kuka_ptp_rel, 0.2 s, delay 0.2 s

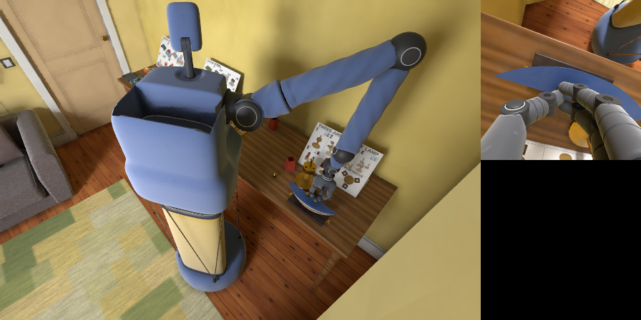R joints -18 124 -79 138 11 -15 18, 108 -648 946, 0 2 -100, 26 97 2, 0, tips 0 -5 175, 15 6 177, -15 6 177. Torso joints 852. Base. Camera -738 -439 2082, 65 17 -74, 25 -97 0

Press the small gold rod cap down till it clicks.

PTP_REL {A1 -0.12, A2 -0.70, A3 0.32, A4 -0.45, A5 -0.25, A6 -0.23, A7 0.07}
SET_thumb({thumb_x 0.0, thumb_y -6.9, thumb_z 5.3})
SET_index({index_x 0.0, index_y 5.4, index_z 4.3})
SET_middle({middle_x 0.0, middle_y 5.3, middle_z 4.0})
SET_base({forward 0.3, left -0.2, turn_left 0.00})
